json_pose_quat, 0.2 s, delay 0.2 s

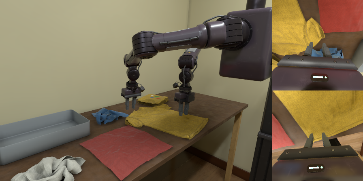R 300 93 905, -3 3 -100, -22 -97 -2, 30. L 556 265 911, 12 -2 -99, 17 98 0, 32. Base. Camera -195 935 1271, 70 -67 -25, -69 -73 2
{"right": {"position": [0.300, 0.093, 0.905], "rotation": [0.014, -0.993, 0.113, 0.016], "gripper": 0.030}, "left": {"position": [0.556, 0.265, 0.911], "rotation": [0.059, 0.086, 0.994, -0.007], "gripper": 0.032}, "base": [0.000, 0.000, 0.000]}

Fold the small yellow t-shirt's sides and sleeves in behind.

{"right": {"position": [0.265, 0.118, 0.896], "rotation": [0.010, -1.000, 0.016, 0.006]}, "left": {"position": [0.550, 0.267, 0.912], "rotation": [0.053, 0.087, 0.995, -0.005], "gripper": 0.036}}
